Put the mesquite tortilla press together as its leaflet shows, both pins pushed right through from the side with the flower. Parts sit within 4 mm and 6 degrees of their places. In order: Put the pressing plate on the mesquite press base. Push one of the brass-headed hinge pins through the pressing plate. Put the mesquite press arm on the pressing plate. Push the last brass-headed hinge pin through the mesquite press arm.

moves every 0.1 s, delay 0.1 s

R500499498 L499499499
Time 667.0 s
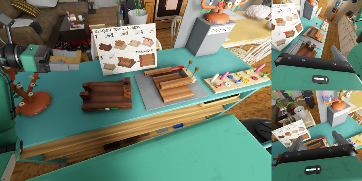C553 R583523354496551586600505502110e655544272 L447559330586536536545479413110e372614264

B499498501
B498492503
L501499498 B496485507
R502500499 B494477510
B491469513
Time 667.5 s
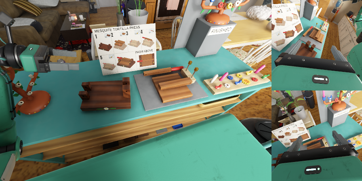C553 R583522354496552586600504502110e655544271 L448559330586535536545479413110e372614265

B490462516
B488455520
B487450522
B486445524
B485440526
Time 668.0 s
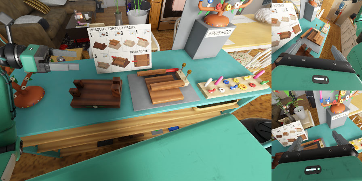C553 R583522354496552586600505502110e653544271 L447559330586536536545479413110e369614266

B484437527
R502500499 B483434528
B482432530
B482431530
B483431530
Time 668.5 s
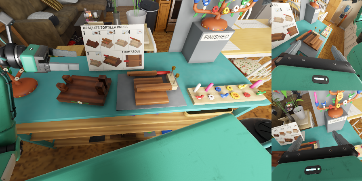C553 R583523354496552586600505502110e652544271 L447559330586536536545479413110e368614266

B483432529
B483434528
B484437528
B485441526
B486445523
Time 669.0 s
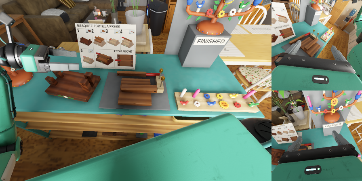C553 R583523354496552586600505502110e652544271 L447559330586536536545479413110e368614266

B487451521
B488457519
B490463516
B492470514
B494477510
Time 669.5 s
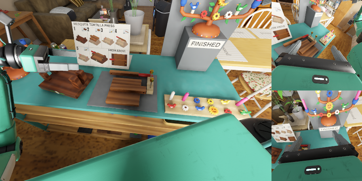C553 R582523354496551586600505502110e653544272 L447559330586536536545479413110e370614265

B496485506
B498493503
hold
hold
hold
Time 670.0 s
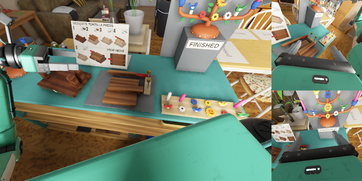C553 R582523354496552586600505502110e655544273 L447559330586536536545479413110e372614264

hold
hold
hold
hold
L505509503501504503462
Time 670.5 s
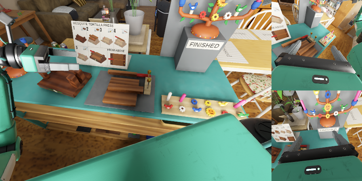C553 R583523354496552586600505502110e655544272 L447559330586536536545479413110e372614264

L511520508502508506500
L517529513502511509500
L519535516502513510500
L521538517503514511500
L520538517503514512500
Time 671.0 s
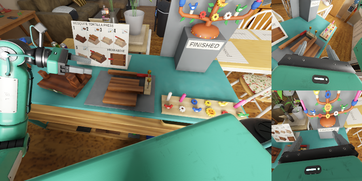C553 R583523354496552586600505502110e655544272 L455573337586547521531487406072e376615269

L520538517503514512500e518498520
L520537517503514511500
L520538517503514511500
L519537518503514512500
L518537517503514512500
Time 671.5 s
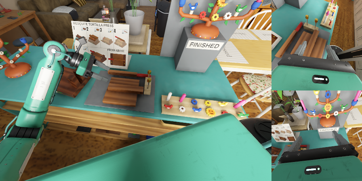C553 R583523354496552586600505502110e655544272 L467595347577564502505497400072e385614279

L517534516503513511500
L514528513502510508500
L510519509502507506500
L504509504
L500501500501501501500
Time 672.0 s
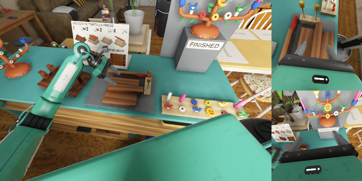C553 R583523354496552586600505502110e655544272 L475610354565575490486500401072e393610289

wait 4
L500499498
hold
L499499498
hold
hold
hold
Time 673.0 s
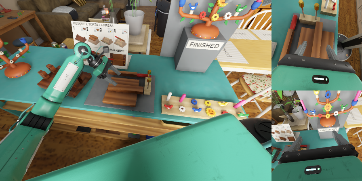C553 R583523354496552586600505502110e655544272 L475610354565575490485500401072e394610289

L503509497e505508498
L507521496
L509527495500499500500
L508527494
L507523495
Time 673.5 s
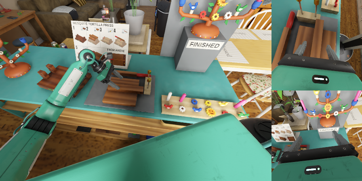C553 R583522354496552586600505502110e655544272 L478619353565575491486500401072e395614287

L506519496
L506516497
L505514498
L503508499
hold
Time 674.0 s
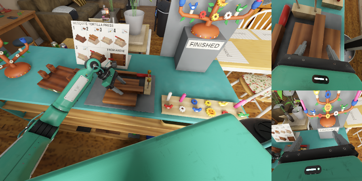C553 R582522354496552586600505502110e655544272 L481629351565575491486500401072e397618284

hold
L499499498500500500460
L499499498500500500460
L499499499500500500460
L499499499500500500460
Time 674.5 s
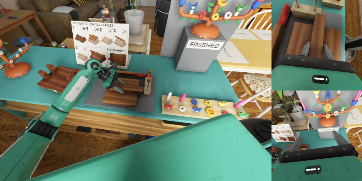C553 R582522354496552586600505502110e655544272 L481629351565575491486500401040e397619283

L499499499500500500490
L499499499500500500490
L499499499500500500490
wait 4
L499485499
L499469499
L500452499e502484515
L499443498e503481517
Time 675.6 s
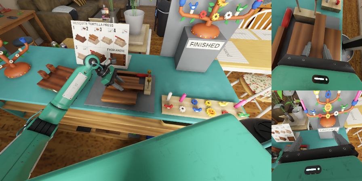C553 R582522354496552586600505502110e655544272 L481621351565576490486499401040e397616285

L496439500501497499500
L492444502501493499500
L484459504501488499500
L478474506500483499500
L476486506500482499500
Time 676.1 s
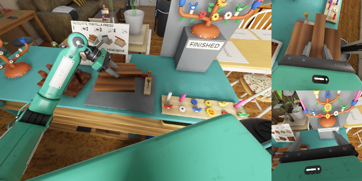C553 R582523353496552586600505502110e655544272 L476596353565576501501500400040e394606292

L476491506500482499500
L476494507500482499500
L476494507500482500500e489504489
L475493506501481500500
L475493506501481500500
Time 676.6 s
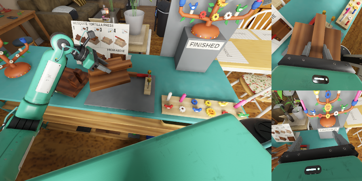C553 R583523354496552586600505502110e655544272 L464593358561576523536500407040e386607286

L475494506500482499500
L475494506500482499500
L475494506500482500500
L475494505500482500500
L475494505501481499500
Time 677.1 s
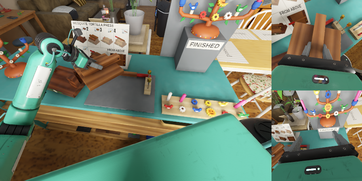C553 R583523354496552586600505502110e655544271 L452592362550576542564500423040e380607280

L474494505501481499500
L474494505500482499500e497502495
L475495504500482499500e498502496
L476496504501482499500
L475496504501482499500
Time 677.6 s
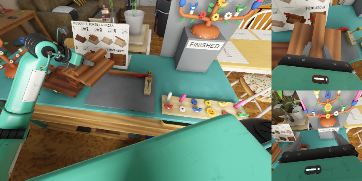C553 R583523354496552586600505502110e655544271 L438590366533575557587499451040e376607277

L475495504500482499500
L475495504500481499500
L475496504501481499500
L475496503501482499500
L475497502501482499500
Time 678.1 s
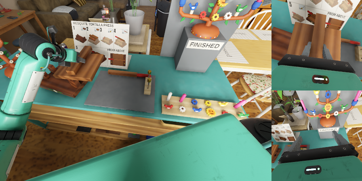C553 R583523354496552586600505502110e655544271 L423590370509574566599498489040e375607275

L476497502501482499500
L476497503501482499500e494492501
L476496503501482499500e486482500
L475496502501481499500e482475499
L476497501501481498500e482474499
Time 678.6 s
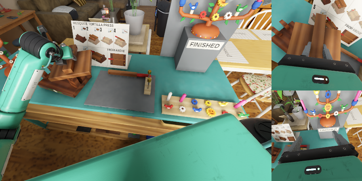C553 R583523354496552586600505502110e655544271 L410590372487574566597496524040e371603275

L477497501501482498500e484474500
L477497501501482499500e487475501
L477497501501482499500e489474502
L477498501501482498500e490474502
L477498501501482498500e492474503
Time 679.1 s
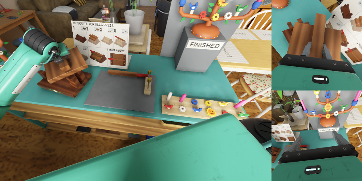C553 R583523354496552586600505502110e655544271 L397590374466574558582493557040e364589275

L477497501501482499500e494473505
L478497500501482499500e495474505
L478497500501481499500e497474506
L478497500502481499500e499474507
L479497500502482499500e499476505
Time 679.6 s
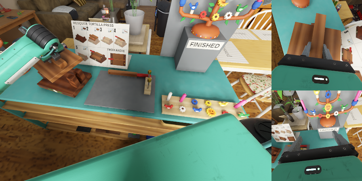C553 R583522354496552586600505502110e655544272 L386591376451574545559491580040e360575278

L480499500501483499500e502480507
L482501500501485498500e503485507
L488508500501490499500e501490503
L495513499501495500500e501497502
L499509498
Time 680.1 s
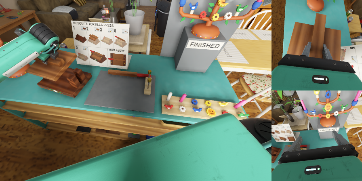C553 R583523353496552586600505502110e655544271 L375594377442575530533488594040e361565280

hold
hold
hold
hold
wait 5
L502502500500500501500
